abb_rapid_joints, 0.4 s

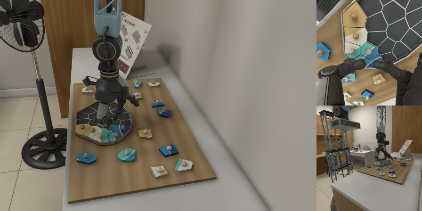R joints -8 68 2 115 26 -4 -64, 555 88 67, 1 0 -100, 68 73 1, 16, tips 0 -21 158, 30 124 157, 0 19 161, -30 125 157. Torso joints 873. Base. Camera 441 -645 615, 30 78 -54, 94 -32 6
MoveAbsJ [-8.4,68.4,1.8,114.6,25.7,-4.1,-63.9], vmax, fine, tool0;
g_MoveTo 16.2;
Set_thumb [0.0,-20.7,157.8];
Set_index [30.3,124.4,157.2];
Set_middle [0.0,18.8,160.6];
Set_ring [-30.3,124.5,156.7];
Set_torso [872.8];
Set_base [0.0,0.0,0.0];

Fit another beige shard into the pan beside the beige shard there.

MoveAbsJ [-8.1,70.0,-3.3,102.6,24.3,7.5,-62.9], vmax, fine, tool0;
g_MoveTo 16.5;
Set_thumb [0.0,-20.3,157.9];
Set_index [30.3,123.9,157.8];
Set_middle [0.0,18.3,160.5];
Set_ring [-30.3,124.1,157.1];
Set_base [0.1,0.0,0.0];
